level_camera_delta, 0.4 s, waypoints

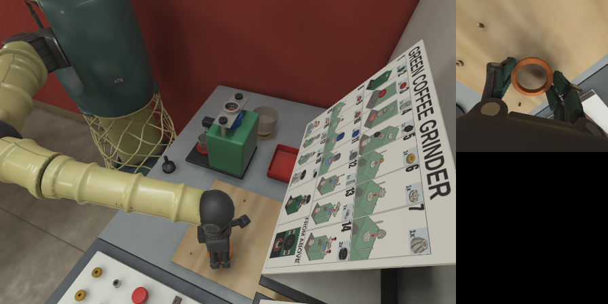R -37 691 243, 1 100 0, 7 0 -100, 70. Camera 1491, -1 75 66, 100 2 0

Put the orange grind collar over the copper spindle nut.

R507379592501475500491
